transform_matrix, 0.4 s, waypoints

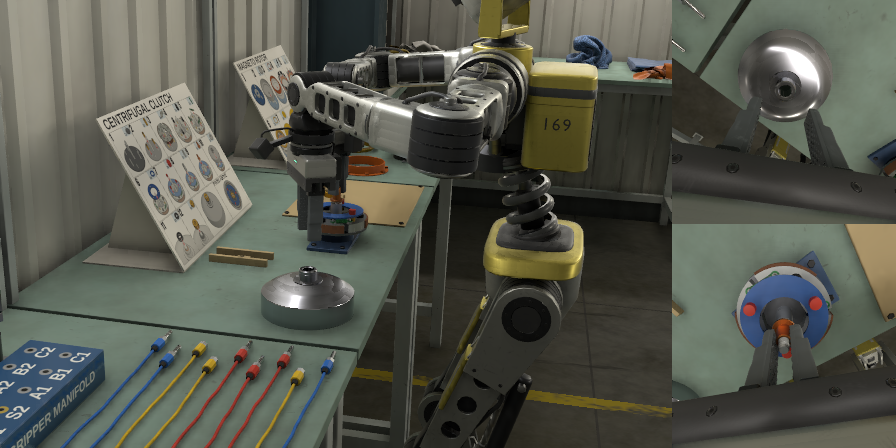R 334 -9 104, 0 0 -100, -34 -94 0, 14. L 283 340 136, 0 0 -100, 54 -84 0, 46. Base. Camera -89 1574 560, 25 -92 -31, -96 -27 3
right matrix: 0.941 -0.338 0.002 0.334 -0.338 -0.941 0.002 -0.009 0.001 -0.002 -1.000 0.104; gripper: 0.014
left matrix: 0.841 0.541 0.005 0.283 0.541 -0.841 0.003 0.340 0.006 0.000 -1.000 0.136; gripper: 0.046
base: 0.000 0.000 0.000

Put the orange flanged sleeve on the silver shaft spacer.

right matrix: 0.941 -0.338 0.003 0.334 -0.338 -0.941 0.002 -0.009 0.002 -0.003 -1.000 0.101; gripper: 0.000
